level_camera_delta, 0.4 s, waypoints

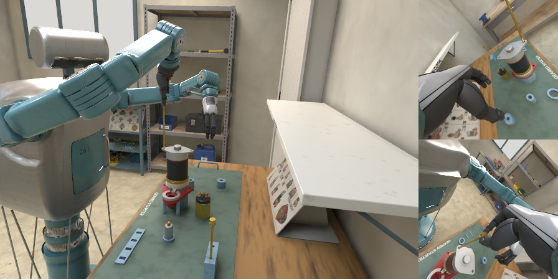R -144 142 870, 1 100 2, -20 -2 98, 2, tips 16 35 124, 16 59 125, 7 45 62. L 7 279 998, 1 100 0, -19 0 98, 71, tips 16 -4 124, 24 -90 125, 7 -90 125. Base. Camera 1327, 1 30 96, 100 -4 0

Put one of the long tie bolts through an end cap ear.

R501595500500486500498t502512496i502489496m500500500 L500500500t500500500i500500500m500499500 B500500500
